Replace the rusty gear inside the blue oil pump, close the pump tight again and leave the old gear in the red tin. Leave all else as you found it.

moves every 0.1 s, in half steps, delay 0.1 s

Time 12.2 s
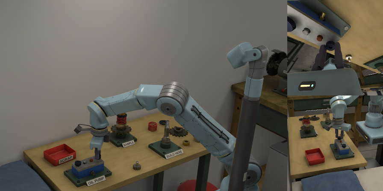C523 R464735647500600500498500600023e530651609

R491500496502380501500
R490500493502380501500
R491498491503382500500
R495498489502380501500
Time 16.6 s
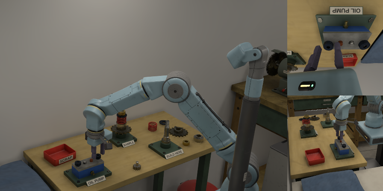C523 R461735641500600500428500430037e535648630

R494500515498618499500
R497500518497620500500
R501502518500618500500
R505500516498618499500
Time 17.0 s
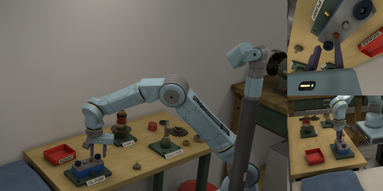C523 R460734644500600500401500512037e532649624

R507500515498620499500
R512500514498620499500
R516502509500620500500
R517502507500620500500
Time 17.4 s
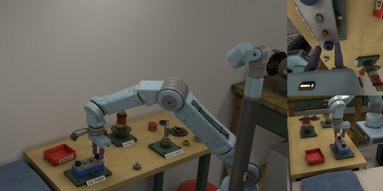C523 R462734647501600500447500585037e531650618

R518502503498620499500
R516500499497618500500
R511500491500618500500
R508500489500596500463
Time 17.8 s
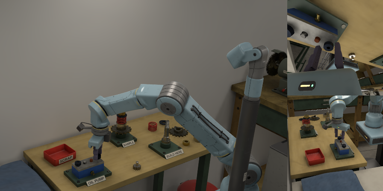C523 R465734648500600500534500594037e530651609

R503502492500548500500
R501500498500512500500
hold
hold
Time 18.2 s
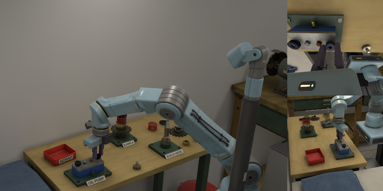C523 R466734646500600500563500578024e529653604

hold
R500500500
hold
hold
R496500502500450500500
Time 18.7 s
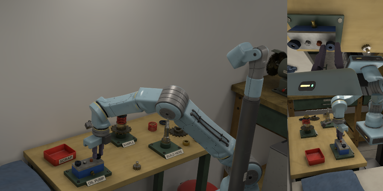C523 R466734646500600500563500578024e529653604

R490500503500400500500
R489500502502380501500
R488498499502380501500
R490498497502380501500
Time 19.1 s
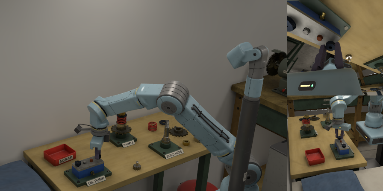C523 R464735647500600500498500600024e531651610

R489498495502382501500
R490498493502382501500
R491498491502380501500
R495498489502382501500
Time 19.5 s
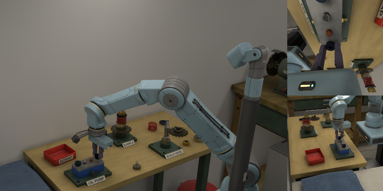C523 R462735645500600499421501561024e532649618

R497498488503380502500
R501498488503382502500
R501498488502382501500
R504498491502380501500
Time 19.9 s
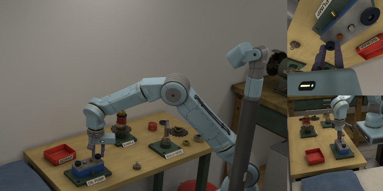C523 R461735643500600500403500476024e533648625

R507498490502380501500
R507498493502382501500
R509496494502384501500
R510496497502386501500
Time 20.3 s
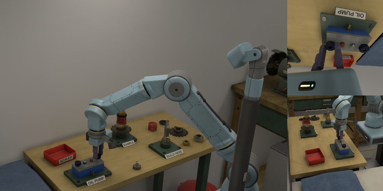C523 R463735641500600500457500410024e536647631

R510496500502386501500
R509496501502386501500
R508496503502386501500
R506496505502388501500
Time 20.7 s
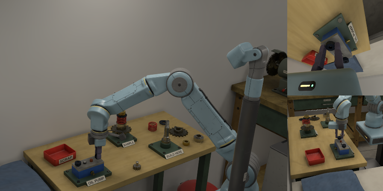C523 R465735641501600500540499408024e538647638

R505496506503390502500
R504496508502390504500
R501496508500390503500
R500496507502392501500
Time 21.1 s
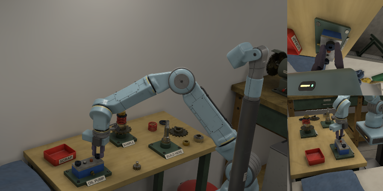C523 R467735643501600500595500468024e540647645

R497496508502396501500
R497496508499396502500
R495496506499398502500
R494496505500396500513
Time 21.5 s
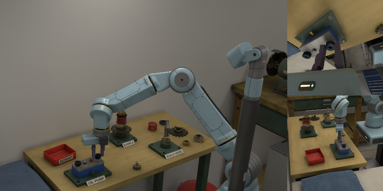C523 R467735645501600500589499545024e541650652

R495496504500428500500
R499496502499468502500
R506500499499524502500
R512502497497574500500
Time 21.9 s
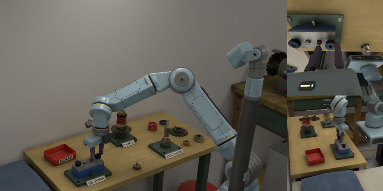C523 R466734646500600500565500576037e541652656

R513502492498598499500
R508502489498602499500
R503500485500604500500
R498500486500604500500
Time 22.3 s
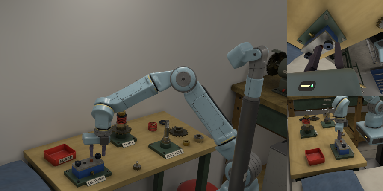C523 R468734644500600500599500515037e542648651

R496500485500604500500
R493500485498606499500
R492500487497606500500
R488500489499612502500
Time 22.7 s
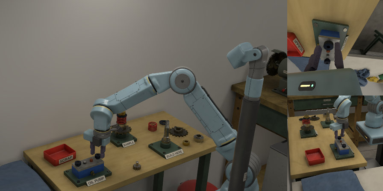C523 R467734641500600500580500440037e541646643

R487500491500612500500
R485500494498612499500
R484500498498612499500
R484500501498614499500
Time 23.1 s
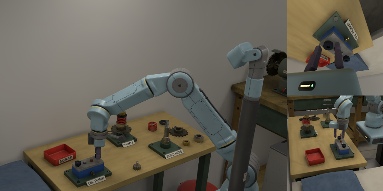C523 R464734640500600500509500400037e538646636

R485500504498614499500
R484500508498614499500
R487500511498614499500
R491500513498618499500
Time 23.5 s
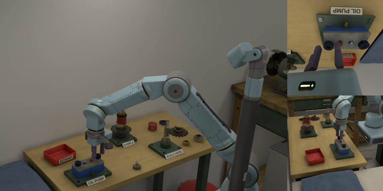C523 R461734641500600500430500429037e535648629

R494502515498618499500
R494502518500618500500
R500500517500618500500
R505500516498620499500
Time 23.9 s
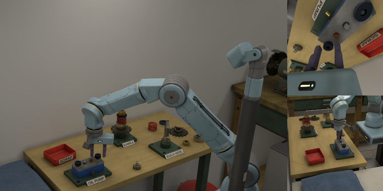C523 R460734644500600500401500510037e532649623

R508502516498618499500
R511502515498620499500
R515500511498618499500
R517500507500618500500
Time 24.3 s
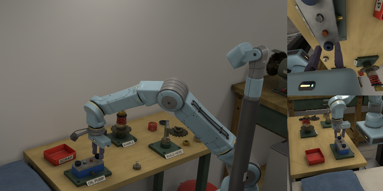C523 R462734647501600500446500584037e531650617

R518500503500620500500
R516500499498620499500e500502466
R513502492498618499500
R510502490500598500463
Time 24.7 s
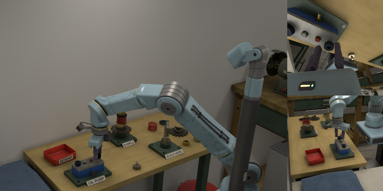C523 R465734648501600500533500595037e530651609

R504500491500552500500
R500500497e496508485
R497500500500502500500
hold
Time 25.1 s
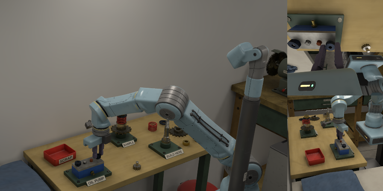C523 R466734646500600500563500578024e529653603

hold
hold
hold
R495500504502448501500
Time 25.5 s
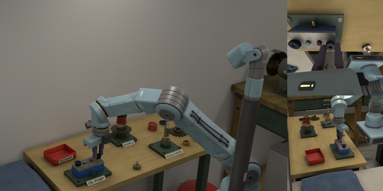C523 R466734646500600500563500577023e529653603

R489500505502398501500
R488500503502382501500
R487500501502380501500
R487500498502380501500
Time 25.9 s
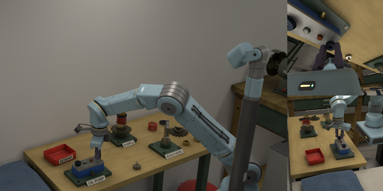C523 R464734647500600500498500600023e530651609

R488498496502380501500
R490498493502382501500
R491498491502380501500
R494498488502380501500
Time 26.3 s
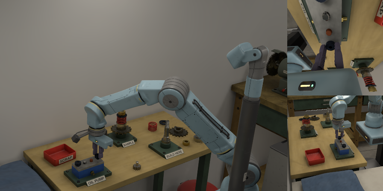C523 R462734646500600500420500561023e532650618

R497498488502382501500
R499498487502382501500
R501498488502380501500
R504498488500380503500
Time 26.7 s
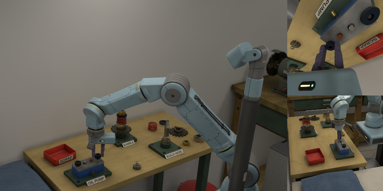C523 R461734643501600500403501475023e533649624

R507498490500384503500
R509498491502384501500
R509498494502384501500
R510498497502384501500
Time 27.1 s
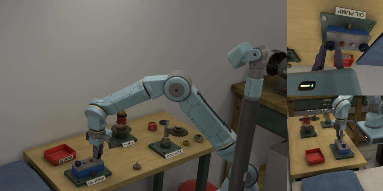C523 R463734641500600500457500410023e536647630

R511498498502388501500
R510498500502386501500
R510498503502388501500
R508498506502388501500
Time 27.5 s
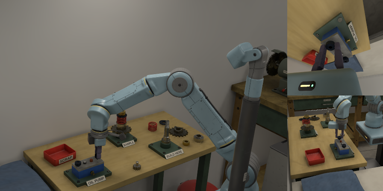C523 R465734641500600500539500408023e539646637

R507498507502388501500
R504498508502392501500
R503496510502392501500
R501496508502390501500
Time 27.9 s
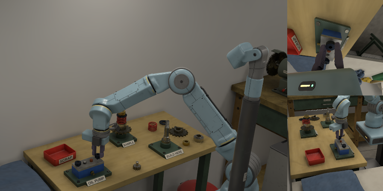C523 R467734643501600500594499467023e540647644

R499496509500394503500
R497496508500398503500
R494496508500396503500
R493496507500398503514
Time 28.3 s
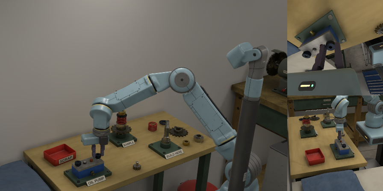C523 R467734645501600500589499545023e541650651

R495496504500428503500
R499498502
R506500499498526499500
R512502497498572499500
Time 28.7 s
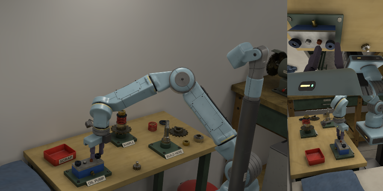C523 R466734646500600500565500576037e542651655

R513502492499596502500
R508500489499604502500
R503500485498604499500
R498500486498606499500
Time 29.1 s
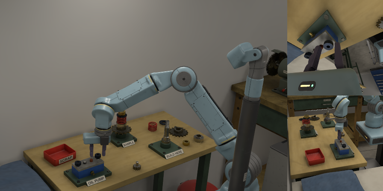C523 R468734644500600500599500515037e543648650

R496500485498608499500
R491500489500610500500
R486500492500610500463
R490500497500574500500
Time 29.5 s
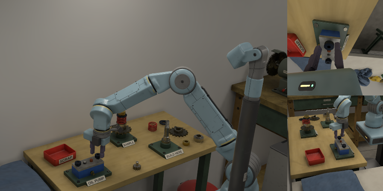C523 R467734642500600500579500438037e541646642

R494500501500530500500
hold
hold
hold
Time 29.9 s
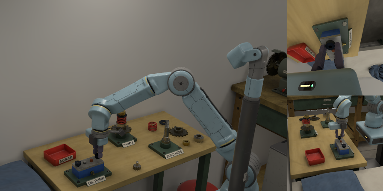C523 R466734641500600500562500422023e540646640

R500500500500496500500
R503500502500462500500
R505500506500420500500
R506500509500398500500
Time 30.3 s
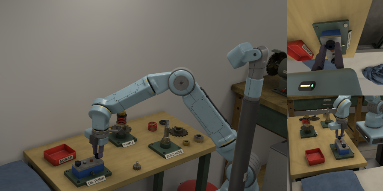C523 R466734642500600500576500436023e540646641

R503500510502394501500
R502500511502392501500
R499500512502396501500
R497498510502396501500
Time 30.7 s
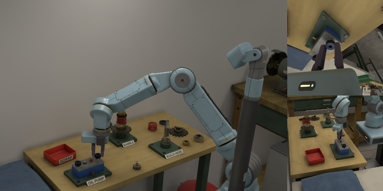C523 R467734644500600500600500510023e541648648

R494492508500400500500
R494488508500402500500
R494490505500430500500
R496496502502472501500
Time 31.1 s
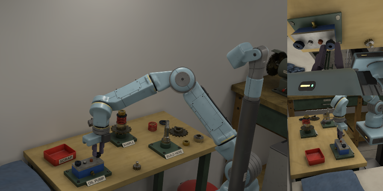C523 R466732646500600500568500574023e542651654

R498500499500494500500
hold
R500500500500500500500
hold
R502496501500502500500
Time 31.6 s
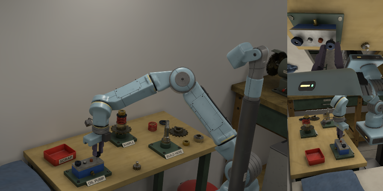C523 R466732646500600500563500578023e542651654

R502488501500506500500
R506484502500526500500
R512482501500552500500
R518490503500576500500
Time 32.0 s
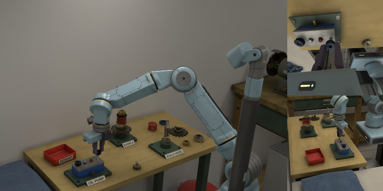C523 R467730646500600500573500568023e543650654

R519500504498592499500
R519508504497600500500
R518514503500602500500
R518518503500600500500
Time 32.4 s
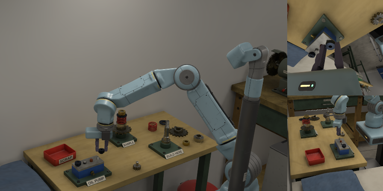C523 R471730647500600500600500505023e546645649

R515524503500602500500
R512526504500602500500
R509530504498604499500
R508532506498604499500
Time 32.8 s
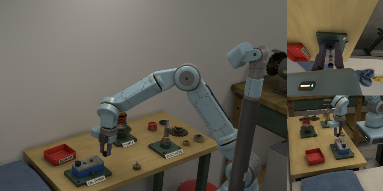C523 R474735648500600500576500435023e545643644

R507532510500608500500
R507532510500608500500
R508534513499610502500
R507534515499610502500
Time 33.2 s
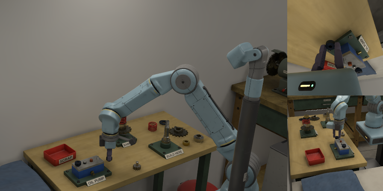C523 R476742650500600500504500400023e543644640

R507532515498598499500
R505528514498576499500
R503522510500550500500
R502512504500522500500
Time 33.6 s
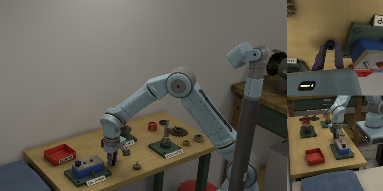C523 R477749653500600500442500419023e539646636

R502506501
hold
hold
R500504500500500500510
R500504500500500500509
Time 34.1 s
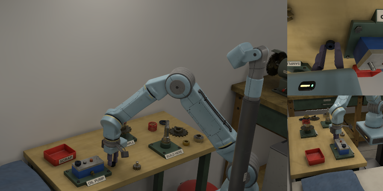C523 R477750653500600500437500422023e538646636

hold
hold
hold
R500496497
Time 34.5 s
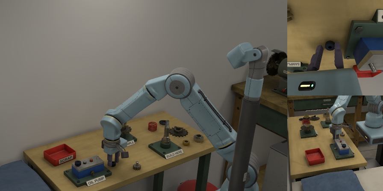C523 R477750653500600500437500422032e538646636

R498490496
R495478496500506500500
R491466496498518499500
R480454490498538499500
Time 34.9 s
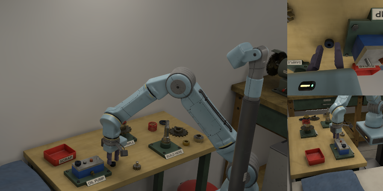C523 R476747653500600500434500424032e539646635

R469448488500562500500
R461446482500586500500
R459452482498602499500
R457466484498606499500
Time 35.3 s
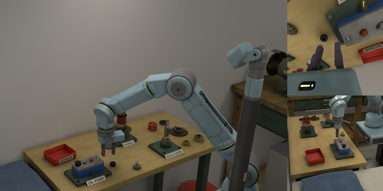C523 R469736649500600500405500467032e538644628

R457476484498608499500
R461486482499608502500
R466492483499608502500
R469496482498608499500
